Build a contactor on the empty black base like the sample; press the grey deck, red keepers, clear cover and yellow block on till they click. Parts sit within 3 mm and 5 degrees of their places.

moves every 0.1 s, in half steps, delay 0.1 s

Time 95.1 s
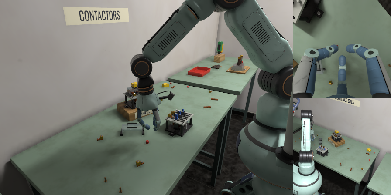C524 R502603407515599502458509410022t500481646i516510646m484509646e562485415

R445522405498444503500
R452524415499452502500
R461526432499464502500
R472532451499476502500
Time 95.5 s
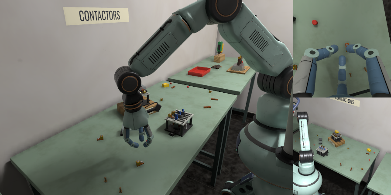C524 R491608388513599507496508400022t500481646i516510646m484509646e553494403

R482534471499486502500
R489532484499492502500
R496526495
R500516500
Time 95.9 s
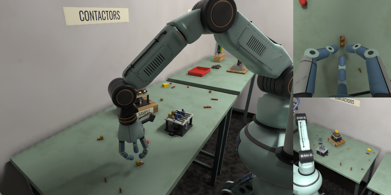C524 R488615382512599508506507400022t500481646i516510646m484509646e548501398

hold
hold
hold
R502508501500502500500
